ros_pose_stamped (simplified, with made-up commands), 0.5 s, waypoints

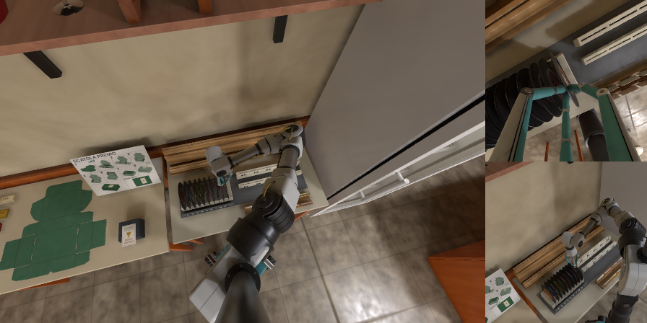R 358 -276 175, -10 1 -99, -99 5 10, 0, tips 0 -5 199, 7 4 200, -5 2 199. Base. Head -49 64. Camera 14 -57 1269, 29 -32 -90, -75 -66 0
pose: {position: {x: 0.3575, y: -0.2761, z: 0.1749}, orientation: {x: 0.690, y: -0.722, z: -0.039, w: 0.032}}
gripper: {position: 0.0000}
thumb: {thumb_x: 0.0000, thumb_y: -0.0051, thumb_z: 0.1990}
index: {index_x: 0.0068, index_y: 0.0043, index_z: 0.2001}
middle: {middle_x: -0.0049, middle_y: 0.0024, middle_z: 0.1994}
base: {forward: 0.0000, left: 0.0000, turn_left: 0.000}
head: {pan: -0.850, tilt: 1.121}

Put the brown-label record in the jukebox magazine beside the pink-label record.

pose: {position: {x: 0.3506, y: -0.2819, z: 0.2062}, orientation: {x: 0.677, y: -0.734, z: -0.038, w: 0.032}}
gripper: {position: 0.0155}
thumb: {thumb_x: 0.0000, thumb_y: -0.0149, thumb_z: 0.1983}
index: {index_x: 0.0155, index_y: 0.0096, index_z: 0.1990}
middle: {middle_x: -0.0136, middle_y: 0.0074, middle_z: 0.1989}
base: {forward: 0.0001, left: 0.0001, turn_left: 0.000}
head: {pan: -0.848, tilt: 1.121}
